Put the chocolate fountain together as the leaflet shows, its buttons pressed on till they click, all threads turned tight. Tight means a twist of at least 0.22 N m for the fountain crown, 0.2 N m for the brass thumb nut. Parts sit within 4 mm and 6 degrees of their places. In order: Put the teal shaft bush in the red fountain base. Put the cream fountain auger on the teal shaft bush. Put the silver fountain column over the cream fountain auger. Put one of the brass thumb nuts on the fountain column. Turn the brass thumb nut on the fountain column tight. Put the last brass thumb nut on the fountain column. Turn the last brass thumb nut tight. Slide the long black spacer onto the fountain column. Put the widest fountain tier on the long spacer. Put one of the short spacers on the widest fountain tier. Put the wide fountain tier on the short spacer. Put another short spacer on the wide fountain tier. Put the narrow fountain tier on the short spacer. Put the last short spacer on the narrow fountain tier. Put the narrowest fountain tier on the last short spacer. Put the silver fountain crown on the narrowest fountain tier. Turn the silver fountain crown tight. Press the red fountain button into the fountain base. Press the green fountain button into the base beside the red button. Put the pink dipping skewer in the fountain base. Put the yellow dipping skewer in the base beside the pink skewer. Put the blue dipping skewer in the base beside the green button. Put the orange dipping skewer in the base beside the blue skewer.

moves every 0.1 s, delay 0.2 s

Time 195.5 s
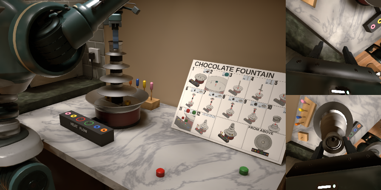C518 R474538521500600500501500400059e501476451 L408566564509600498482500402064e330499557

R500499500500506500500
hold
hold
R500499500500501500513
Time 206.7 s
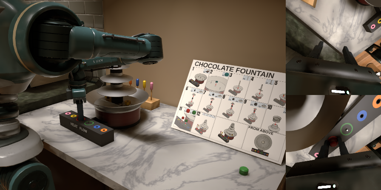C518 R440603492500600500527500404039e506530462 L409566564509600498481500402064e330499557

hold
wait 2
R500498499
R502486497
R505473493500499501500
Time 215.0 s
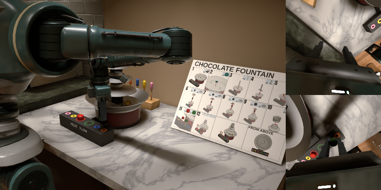C518 R460594475501600500533499406025e520525438 L408567564509600498482500402064e330500557

R486511513501503500500
R494508506
hold
hold
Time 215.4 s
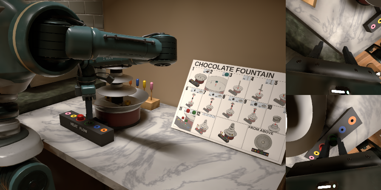C518 R449598483500600500527500404025e515529449 L408567564509600498481500402064e330500557

hold
R501501501
R501502501
R500504500
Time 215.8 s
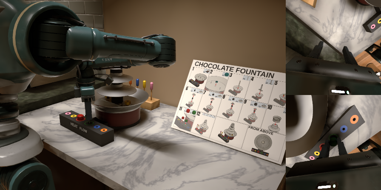C518 R449599484500600500527500404025e515529449 L408567564509600498481500402064e330500557

R500506499
R500506499e500499501
R500506500e500500501
hold
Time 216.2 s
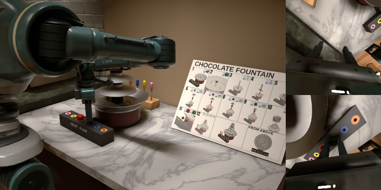C518 R450601483500600500527500404025e515530449 L408567564509600498482500402064e330500557

hold
hold
R501504500
R501509500
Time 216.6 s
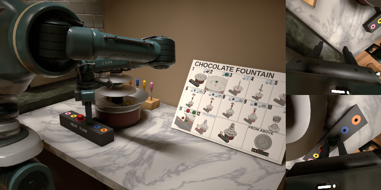C518 R449602483500600500527500404025e515530449 L408567564509600498482500402064e330500557

R501510500
R501512500
hold
R501511500
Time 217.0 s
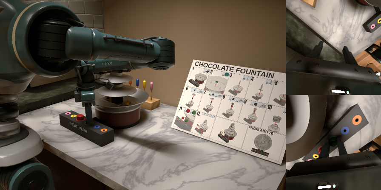C518 R449603483500600501527501404025e514531449 L408566563509600498482500402064e330500557

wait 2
R501504500
R501499500
R501498500
hold
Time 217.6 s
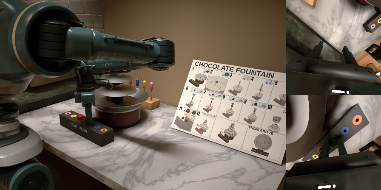C518 R449603483500600500527500404025e514532449 L408567564509600498482500402064e330500557

hold
hold
R501498500499501500513
hold
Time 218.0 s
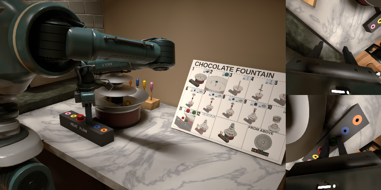C518 R449603483500600501527501404025e514532449 L408566564509600498482500402064e330500557

hold
R500500500500500500500
hold
hold
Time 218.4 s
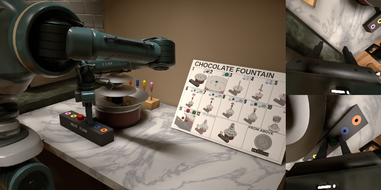C518 R450603484500600500527500404038e515531448 L408567564509600498482500402064e330500557

R500497500
R501485500500499500500
R505472500500498499500
R513462501500496498500e508471493
R520456502501494497500
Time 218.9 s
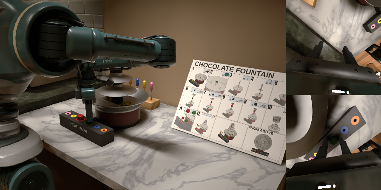C518 R450598484500600500528500404038e515530448 L408567564509600498481500402064e330500557

R524454502501493497500
R526455502501493497500
R527456503501492497500
R527457504501492497500
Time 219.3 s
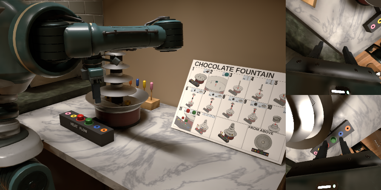C518 R459579484504600502536500407038e519517443 L408567564509600498481500402064e330500557

R529457505501492497500
R531459506501492497500
R535464510501492498500e502484479
R538470514500491498500
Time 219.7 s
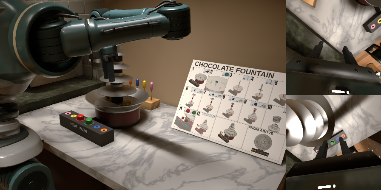C518 R472560486508600505548500412038e521506432 L408567564509600498482500402064e330500557

R540479521500490498500
R540489529501490498500
R538496535503489497500
R535501540504488496500
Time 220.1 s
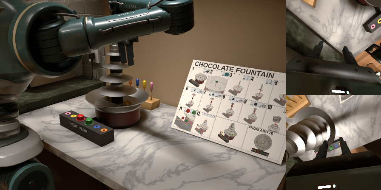C518 R491547496510599508561500421038e522502426 L408567564509600498482500402064e330500557

R531504544505487494500
R527508546506487494500
R522514547506488495500e494505524
R518520547505489496500
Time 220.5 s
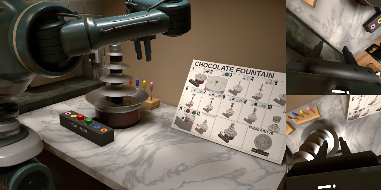C518 R504548512514598516573500432038e521504431 L408567564509600498482500402064e330500557

R513525546504491497500
R508529545503493498500
R504532543502494498500
R501534541501495499500
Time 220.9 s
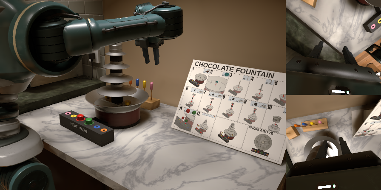C518 R512557531516596523582500443038e518507443 L408567564509600498482500402064e330500557

R499535539501496500500
R498534535500496500500
R498527527
R497519519
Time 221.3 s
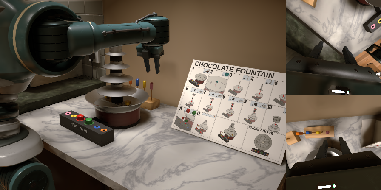C518 R513571549514596525586500449038e510515458 L408567564509600498482500402064e330500557

R497510510
R498504503500499500500
hold
hold
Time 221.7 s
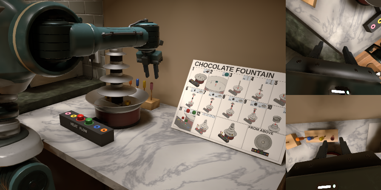C518 R512578556514596525587500451038e503520467 L408567564509600498481500402064e330500557

R499509502501500500486
R498518504
R498522505
R500522504
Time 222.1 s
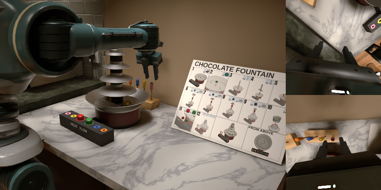C518 R512582556514596526587500451029e502522467 L408567564509600498482500402064e330500557

R501520503
R501516502
R500508501
R500503500
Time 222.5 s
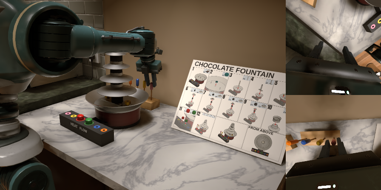C518 R512590558514596526587500451024e500527469 L408567564509600498482500402064e330500557

hold
hold
R500499500500500500476
hold
hold
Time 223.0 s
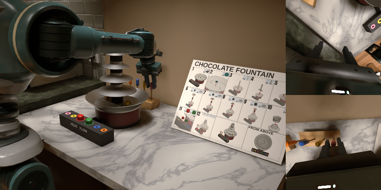C518 R512591558514596526587500451024e500527469 L408567564509600498482500402064e330500557

hold
R500498500
R500487500
R500473500
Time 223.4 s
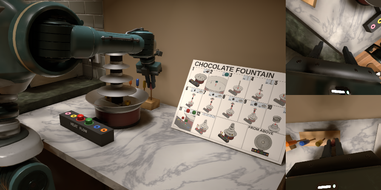C518 R512591558514596526587500451013e500527469 L408567564509600498482500402064e330500557

R496464497
R490460494499499501500
R484457492498499501500
R479455490497498501500
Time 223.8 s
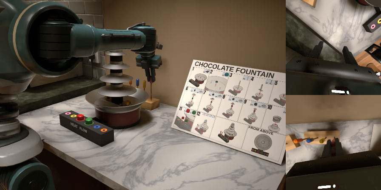C518 R511579557514596526587500452013e503519467 L408567564509600498481500402064e330500557

R475456488497498501500
R472458488498498502500
R468461489
R464465489
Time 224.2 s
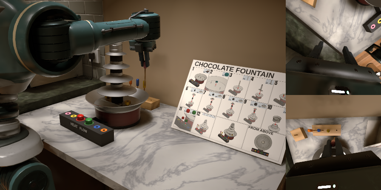C518 R502561553512597523589500454013e504511465 L408567564509600498482500402064e330500557

R460471490
R456477491501500499500
R453485491502500499500
R451492489503500499500
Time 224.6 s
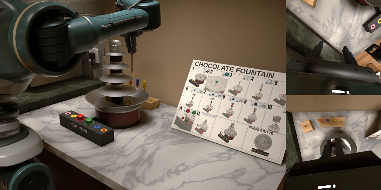C518 R487546548511597522589500454013e504503464 L408567564509600498482500402064e330500557

R452500486503501499500
R454506483502501499500
R456513480501501499500e492496506
R459519478501501499500
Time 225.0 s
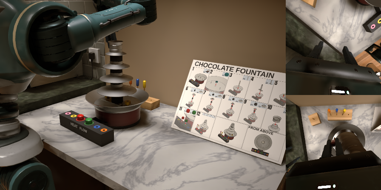C518 R465542543513596526589500454013e500499467 L408567564509600498481500402064e330500557

R462524476
R465527474
R467529473500501501500
R468530472
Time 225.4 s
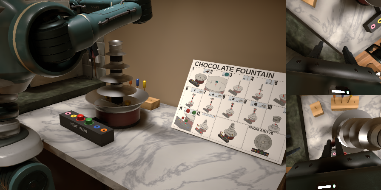C518 R445551532515595528588500453013e496500471 L408567564509600498481500402064e330500557

R470531471
R472531470
R475530469499501500500
R479529471
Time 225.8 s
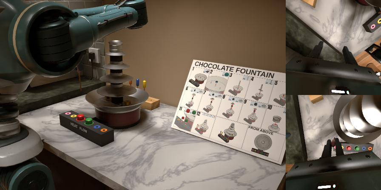C518 R431565519515595528588500452013e492505476 L408567564509600498481500402064e330500557

R486525480499501501500
R493520489
R498511495
hold
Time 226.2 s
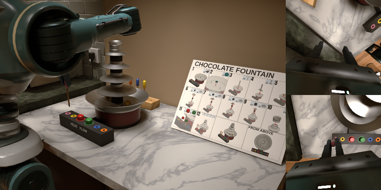C518 R423577508515595526587500451013e488511479 L408567564509600498482500402064e330500557

R500500500
hold
R500500500500500500508
R500501499
R500503498
